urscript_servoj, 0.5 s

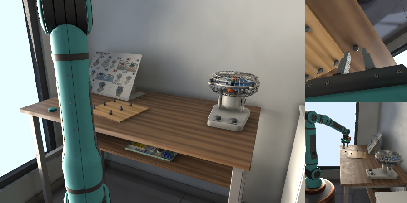R joints -25 -5 120 0 65 -20, 527 220 59, 0 0 -100, -71 71 0, 32. Base. Camera -497 -293 441, 94 14 -32, 14 -99 0
servoj([-0.4405, -0.0787, 2.0879, 0.0023, 1.1323, -0.3465])
rq_move(182)
set_base([0.000, 0.000, 0.0000])

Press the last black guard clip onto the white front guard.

servoj([-0.4377, -0.0515, 2.1332, 0.0022, 1.0600, -0.3493])
set_base([0.000, 0.000, -0.0001])
